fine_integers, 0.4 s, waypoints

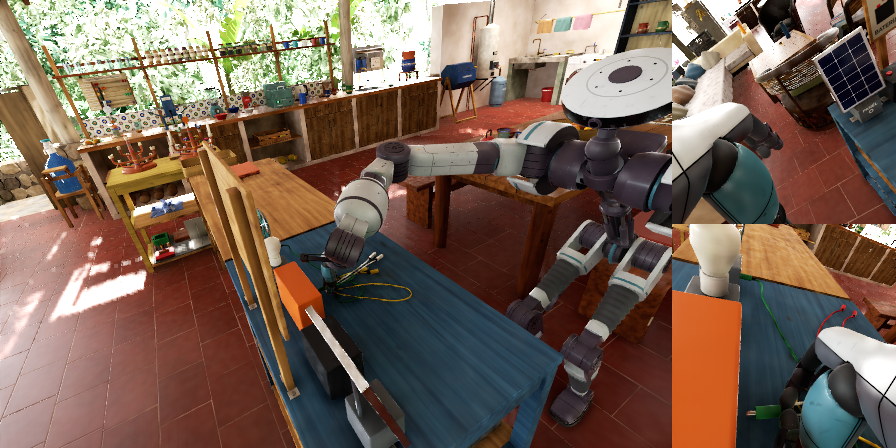R 877 -319 31, 19 -7 -98, -43 -90 -2, 0, tips 21 44 134, 28 64 134, 9 56 79. L 658 356 380, 0 0 -100, -100 0 0, 119, tips 21 14 152, 30 -130 154, 6 -130 154. Base. Camera 1157 395 676, -37 -79 -48, -87 48 -11
87721,-31897,3112,30262,-6883,3173,0,2076,4411,13369,2799,6398,13448,877,5575,7866,65837,35632,38008,-22219,22201,2,11900,2149,1367,15190,2991,-12962,15359,582,-13012,15448,0,0,0

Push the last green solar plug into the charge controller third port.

88297,-31866,3217,30104,-7238,3278,0,2538,5287,12938,2895,5770,13105,877,5498,7932,65755,35561,38120,-22214,22202,-17,11900,2148,1367,15190,2991,-12962,15359,582,-13012,15448,-4,-6,-3
